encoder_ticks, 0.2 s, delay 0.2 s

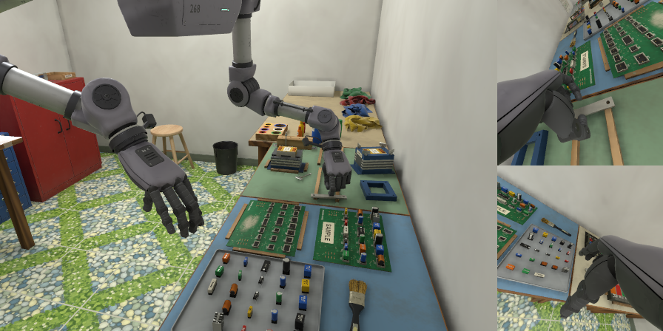R joints -66 53 136 -17 -39 66, 219 -350 1000, 0 0 -100, 100 0 0, 96, tips 15 -12 123, 26 105 124, 5 106 125, -16 106 122, -40 102 103. L joints -11 8 94 43 -63 -65, 353 223 806, 1 -3 -100, -58 81 -3, 16, tips 16 -25 108, 23 -68 109, 5 -43 74, -11 -40 66, -27 -38 59. Torso joints 618. Base. Camera 606 -717 1316, -47 79 -40, 86 50 -2
1295,2654,3591,1855,1602,2798,96,15,-12,123,26,105,124,5,106,125,-16,106,122,-40,102,103,1919,2139,3122,2538,1333,1314,16,16,-25,108,23,-68,109,5,-43,74,-11,-40,66,-27,-38,59,618,0,0,2048

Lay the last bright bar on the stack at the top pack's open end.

1295,2654,3591,1855,1601,2798,96,15,-12,123,26,105,124,5,106,125,-16,106,122,-40,102,103,1934,2132,3068,2546,1360,1280,16,16,-25,108,23,-68,109,5,-43,75,-11,-41,66,-27,-38,60,618,0,0,2048
